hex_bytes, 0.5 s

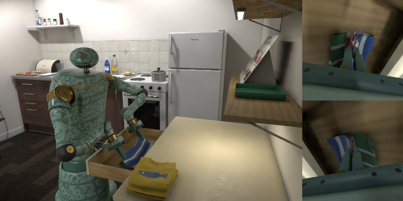R -178 685 1176, 50 85 -19, -79 53 30, 5. L -78 685 1433, 50 84 -20, 78 -54 -31, 5. Base. Camera 1392, -1 27 96, 100 2 0

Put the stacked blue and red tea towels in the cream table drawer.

7FF8BD81A800800800FF07FA740809800800800FFF800800800
